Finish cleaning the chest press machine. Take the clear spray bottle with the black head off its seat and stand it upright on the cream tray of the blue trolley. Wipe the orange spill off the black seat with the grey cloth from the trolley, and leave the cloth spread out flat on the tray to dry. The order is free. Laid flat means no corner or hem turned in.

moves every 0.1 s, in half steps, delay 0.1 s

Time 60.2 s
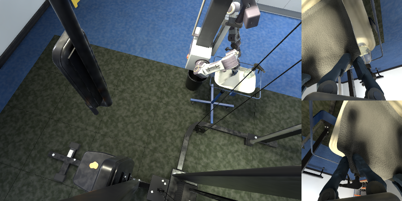C566 R694805454552585492459533585004e632727421 L704805486549585479579467551004e662724545

R567374478485500451500e483500479 L567374482487498451500e518508533
R567374478485500451500e489500485 L567374480487498451500e524510525
R565378478485500453500e487498491 L565376482487498453500e519510517
R555392481488500459500e494498494 L557392485489498459500e511504509
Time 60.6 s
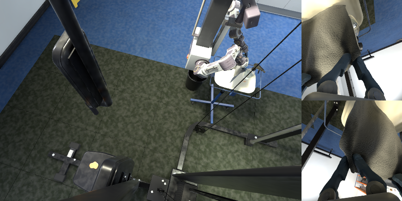C566 R704787451570570487468547582004e630727418 L713787483567570474570453554004e665726549

R543414485490500467500e502502492 L545416489492498466500e506502506
R527446490e506504494 L530448494495500478500
L516472497
hold
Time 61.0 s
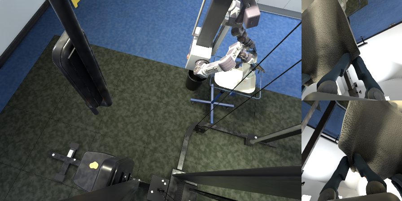C566 R710774449581556484477556580004e630727417 L720774481578556472561444556004e666726550

R502496498
R500498498500502498500
hold
hold
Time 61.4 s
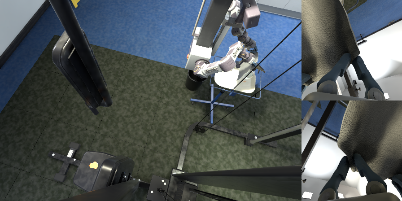C566 R711773448582555484478556580004e630727417 L720773481578555471560444556004e666726550

hold
hold
hold
hold
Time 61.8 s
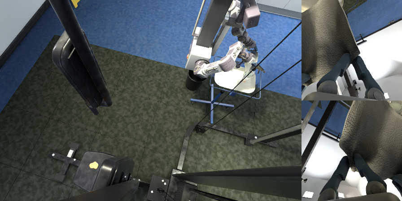C566 R711773448582555483478556580004e630727417 L720773481578555471560444556004e666726550

hold
hold
hold
hold
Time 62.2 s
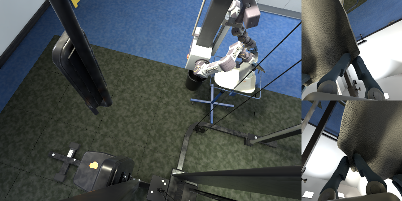C566 R711773448582555484478556580004e630727417 L720773481578555471560444556004e666726550

hold
hold
hold
hold
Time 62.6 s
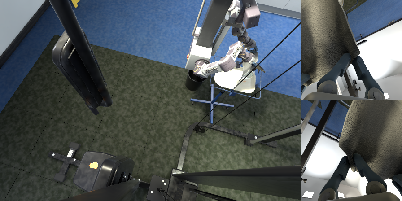C566 R711773448582555484478556580004e630727417 L720773481578555471560444556004e666726550

hold
hold
hold
hold
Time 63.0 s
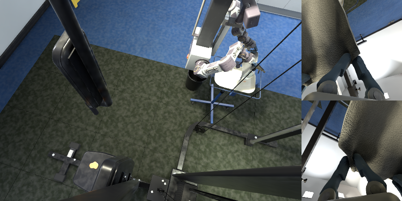C566 R711773448582555484478556580004e630727417 L720773481578555471560444556004e666726550

hold
hold
hold
B498499499
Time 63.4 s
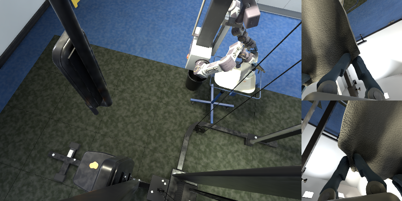C566 R711773448582555484478556580004e630727417 L720773481578555471560444556004e666726550

B494496497
B487491494
B480487490
B473482486
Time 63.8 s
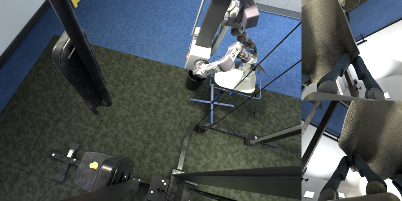C566 R706773446582555482479556580004e623727415 L716773479578555470561444556004e662726547

B466478483
B460474480
B455471478
B451468475
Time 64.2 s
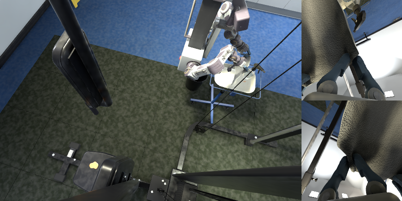C566 R682773434580555477484556581004e599727409 L694773466576555466564444552004e646726539

B447466473
B444464472
B442463471
B440462471
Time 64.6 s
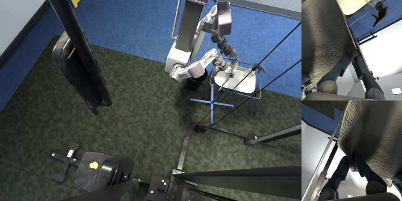C566 R654773422578555472490556582004e564727402 L668773453573555460568444547004e622726528

B440462470
B441463471
B443464471
B445465473
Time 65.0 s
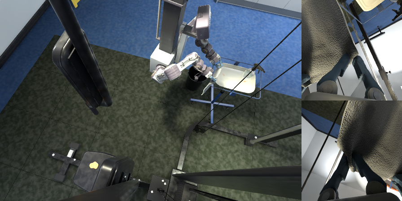C566 R613773409575555464498556583004e527727399 L630773439569555453572444540004e595726519

B449467474
B453470476
B458473479
B464476482
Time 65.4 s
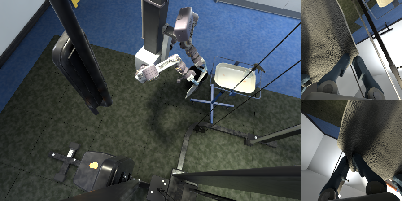C566 R586773403573555459504556583004e496727398 L605773432566555449575444535004e573726513

B470480485
B476485488
B483489491
B491494495
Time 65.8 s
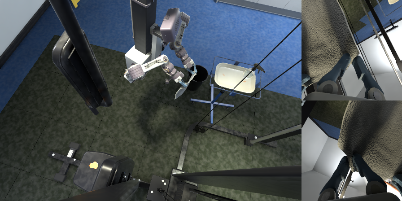C566 R567773400571555456507556582004e480727399 L587773428563555446576444532004e561726511

B496496497
B496493490
B491485476
B484476462
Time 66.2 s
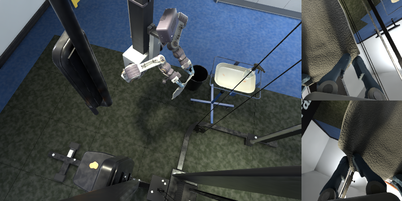C566 R564773398570555454510556582004e474727398 L585773425562555444577443530004e559726507

B478468450
L494502498 B474461440
B471457432
B468455427
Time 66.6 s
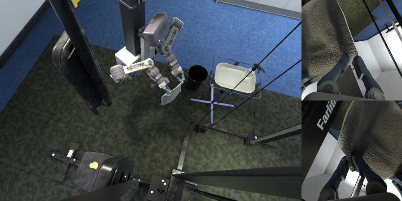C566 R527773379560555442524556579004e442727397 L553773402551555434581444515004e544726489

B467454425
B468454427
B470457432
B473462439
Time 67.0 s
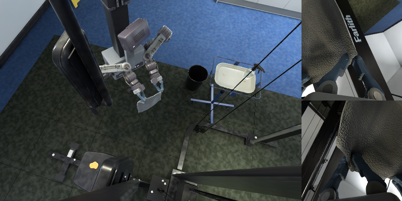C566 R481773367546555430541556572004e402727403 L511773384535555425583444497004e522726471

B478468447
B483474459
B489482472
B495492487
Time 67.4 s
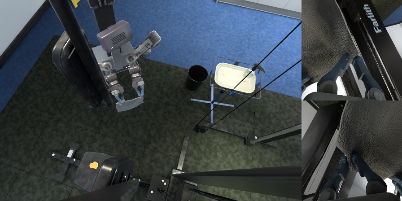C566 R453773365537555425550556566004e379727410 L485773378525555421582444487004e507726462

R506500500
hold
hold
hold
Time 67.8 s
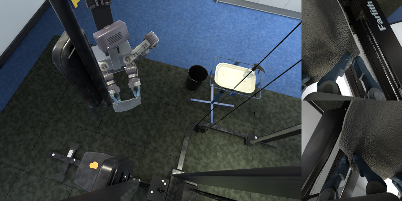C566 R453773365536555425550556566004e379727411 L486773378525555420581443486004e507726462

hold
hold
hold
hold
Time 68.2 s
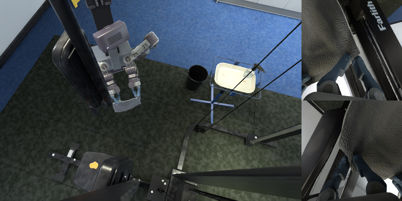C566 R453773365536555425550556566004e379727411 L485773378525555420581444486004e507726462

hold
R500506500 L500506500
R500516500e500516500 L500516500e500516500
R500530500e500530500 L500530500e500530500
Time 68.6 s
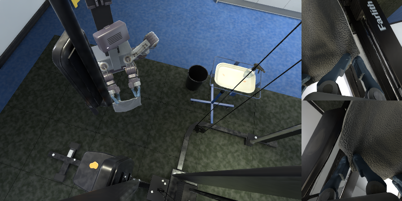C566 R453774365536555425550556566004e379728411 L485774378525555420581444486004e507726462

R500542500e500544500 L500542500e500544502
R500554500e500552500 L500554500e500552500
R500566500e502556498 L500566500e500556496
R500564500e502558498 L500566500e500558496
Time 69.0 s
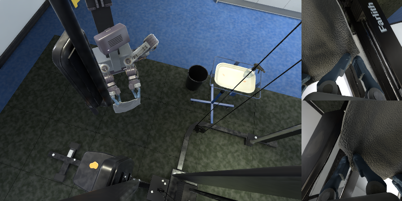C566 R453781365536555425550556566004e379736410 L485781378525555420581444486004e507734462

R500560500e500556500 L500560500e500556498
R500556500e500556500 L500556500e500556500
R500556500e500556500 L500556500e500556500
R500556500e500556500 L500556500e500556500
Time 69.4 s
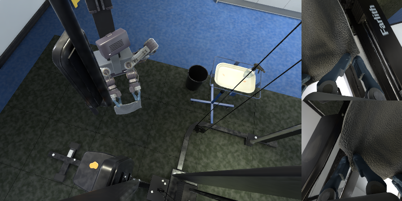C566 R453791365536555425550556566004e380745410 L485791378525555420581444486004e507743461

R500554500e498556500 L500554500e500556500
R500554500e500556500 L500554500e500556500
R500556500e500556500 L500556500e500556500
R500556500e500556500 L500558502e500556500
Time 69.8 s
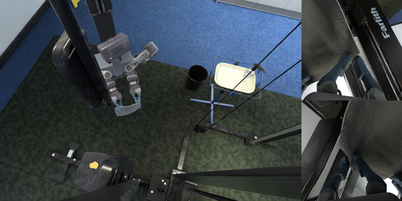C566 R453801365536555425550556566004e380754410 L485801378525555420581444486004e507752461

R500556500e500556500 L500556502e500556500
R500554500e498556500 L500554500e500556500
R500556500e498556500 L500554500e500556500
R500554500e498556502 L500556500e500556500
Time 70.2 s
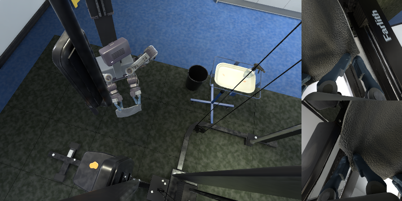C566 R453810365536555425550556566004e380763410 L485810378525555420581444486004e507762461

R500556500e498556502 L500556500e500556500
R500556500e500556500 L500556500e500556500
R498552500e498556500 L500552500e500556502
R500544500e496554504 L500544500e500554504
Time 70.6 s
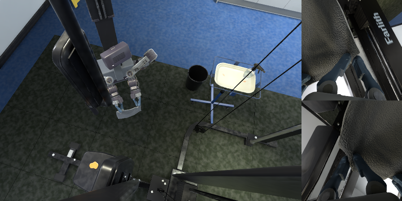C566 R453819365536555425550556566004e380772410 L485819378525555420581444486004e507771461

R500532500e496542504 L500532500e500542506
R500518500
hold
hold
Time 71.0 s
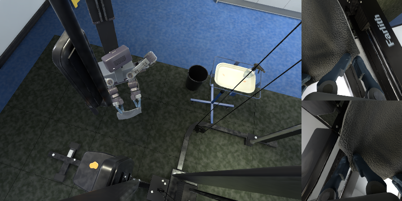C566 R453823365536555425550556566004e379777411 L485823378525555420581444486004e507776462

hold
hold
hold
B500498500
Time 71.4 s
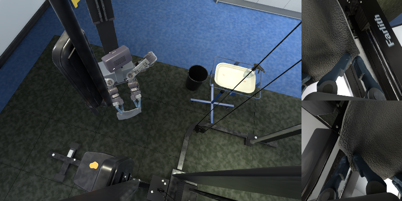C566 R453823365536555425550556566004e379777411 L485823378525555420581444486004e507776462

B502491500
B503481500
B505470499
B506459499
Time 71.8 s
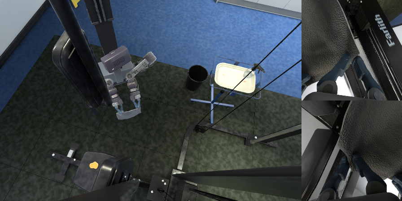C566 R449824363536555425550556566004e373777407 L481823375525555420581443486004e501776458

B508450499
B509444499
B510439498
B510435498
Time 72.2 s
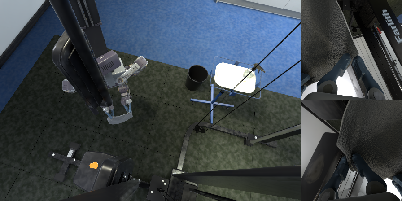C566 R429823351536555425551556565004e352777395 L461823363524555420581444486004e480776446

B510434499
B510434499
B510437499
B510441498
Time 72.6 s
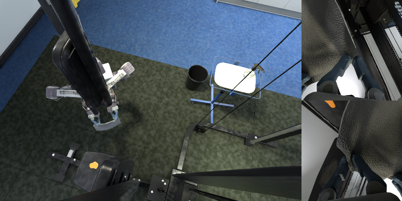C566 R403823336536555425551556565004e327777381 L435823349524555420581444485004e455776431

B509447499
B507455499
B505464499
B504474499
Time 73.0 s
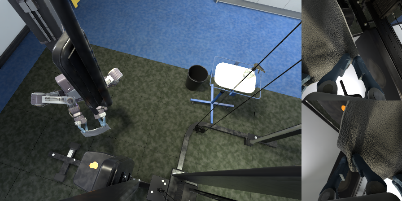C566 R383823325535555424551556565004e309777371 L415823337524555420581444485004e437776420

B502484500
hold
hold
hold
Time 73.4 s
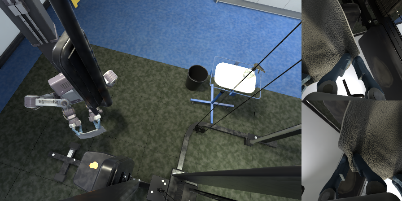C566 R378823322535555424551556565004e305777369 L410823334524555420581444485004e434776419

hold
hold
hold
hold
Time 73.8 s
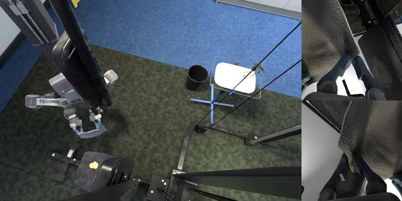C566 R378823322535555424551556565004e305777369 L411823334524555420581444485004e434776419

hold
hold
hold
B504497500
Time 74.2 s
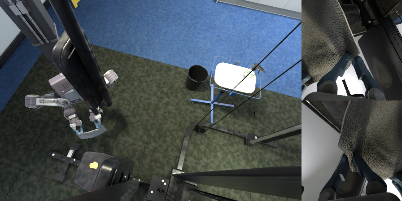C566 R379824322535555424551556565004e305777369 L411823335524555420581444485004e434776419

B513489500
B525479499
B535470499
B541465498
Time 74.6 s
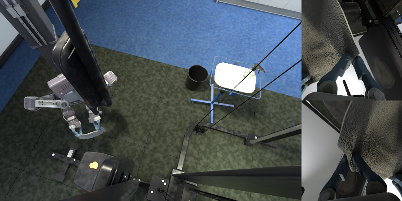C566 R376824315535555424551556565004e301777358 L408824327524555420581444485004e430776407

B542465499
B538468499
B530475499
B519484499
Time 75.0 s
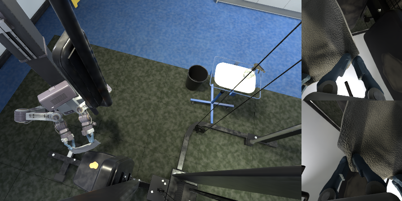C566 R367823290535555424551556565004e294777337 L399823302523555420581444485004e422776386

hold
hold
hold
hold
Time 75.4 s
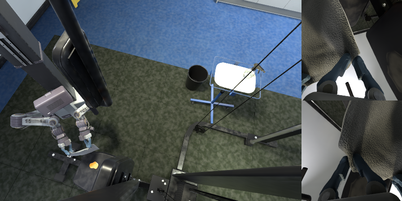C566 R366824289535555424551556565004e293777335 L398824301523555420581444485004e422776384

hold
hold
hold
hold
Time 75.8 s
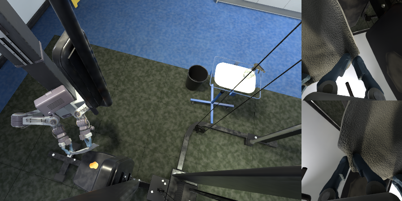C566 R366823288535555424551556565004e293777336 L398823300523555420581444485004e422776384

hold
hold
hold
hold
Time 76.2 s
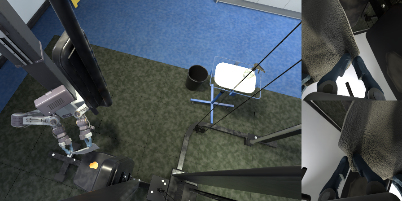C566 R366823288535555424551556565004e293777335 L398823300523555420581444485004e422776384

R518528473504500502500 L519528475504500502500
R539560442508500504500 L539560444508500504500
R556598402512500503500 L556600404512500505500
R565628374514500505500 L565628376512500505500
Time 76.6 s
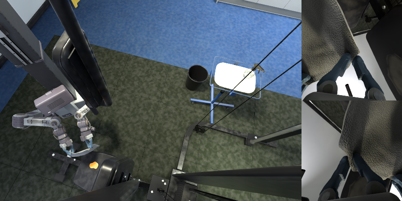C566 R371831281534559426551555567004e299781330 L403831293522559422582446483004e424780378

R565654354514500505500 L565656356514500505500
R561672342516500505500 L565672344516500505500
R559678340514500505500 L565678342516500505500
R555672344514498505500 L561670346514500505500
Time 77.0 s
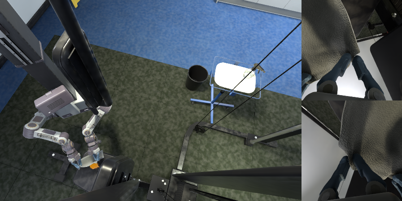C566 R380853260532566432549550571004e315798316 L412853272521566428584450479004e423796357

R546642371 L550642373
R534608404 L536608406504502502500
R521564445500498500500 L521564445
hold
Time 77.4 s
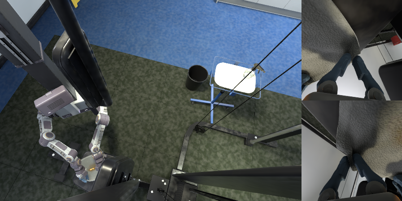C566 R388877239531570436548547574004e328818311 L420877251520571432585453476004e416818344

R503512490 L503512490
R502504496
hold
hold
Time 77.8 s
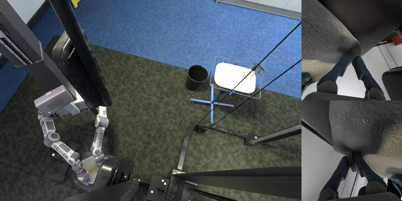C566 R388878238531570436547547574004e330821311 L421878250520570431585453476004e416820344

hold
hold
hold
R524500501 L524498503
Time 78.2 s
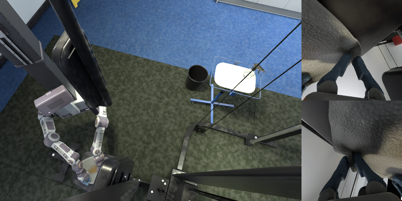C566 R388878238531570435548547574004e329821311 L421878250519570431585453476004e416820344

R542500499 L542500501
R531500488 L533500486498500500500
R502498472498500498500 L502500470496500498500
R464498462496500498500 L462498460
